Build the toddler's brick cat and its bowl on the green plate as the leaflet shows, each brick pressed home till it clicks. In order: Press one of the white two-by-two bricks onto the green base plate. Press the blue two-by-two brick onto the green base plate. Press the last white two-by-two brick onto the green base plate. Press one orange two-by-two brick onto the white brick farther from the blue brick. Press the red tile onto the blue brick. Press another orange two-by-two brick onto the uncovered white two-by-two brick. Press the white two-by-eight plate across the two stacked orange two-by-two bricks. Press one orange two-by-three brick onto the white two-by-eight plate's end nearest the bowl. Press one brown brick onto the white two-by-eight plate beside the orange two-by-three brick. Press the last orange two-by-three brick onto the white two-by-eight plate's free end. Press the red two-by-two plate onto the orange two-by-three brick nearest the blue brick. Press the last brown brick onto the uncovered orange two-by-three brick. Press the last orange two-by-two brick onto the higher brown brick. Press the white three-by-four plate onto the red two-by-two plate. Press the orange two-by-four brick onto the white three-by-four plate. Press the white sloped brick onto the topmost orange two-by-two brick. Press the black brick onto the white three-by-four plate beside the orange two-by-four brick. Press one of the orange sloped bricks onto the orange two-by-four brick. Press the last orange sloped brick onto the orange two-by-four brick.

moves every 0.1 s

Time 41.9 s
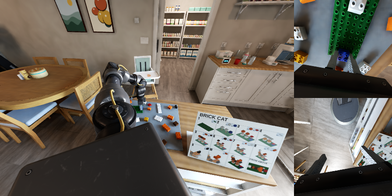C539 R585583230500600500461500592110e609502174 L485667419500600500494500600030e452560382 E567539

hold
hold
L500505499
L499501499499500500513
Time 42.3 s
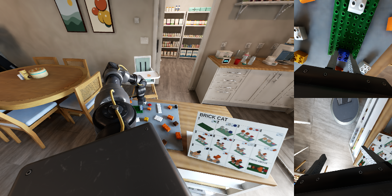C539 R585583230500600500461500592110e609502174 L485666418500600501494499600030e452560382 E567539

L499500500
hold
L500500499
hold
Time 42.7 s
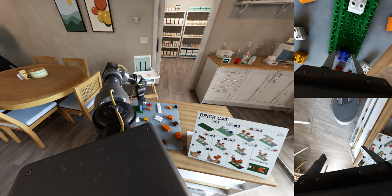C539 R585582230500600500461500592110e609502173 L485666418500600500494500600043e451560381 E567539

hold
hold
hold
L500491501
L501482503500501500500
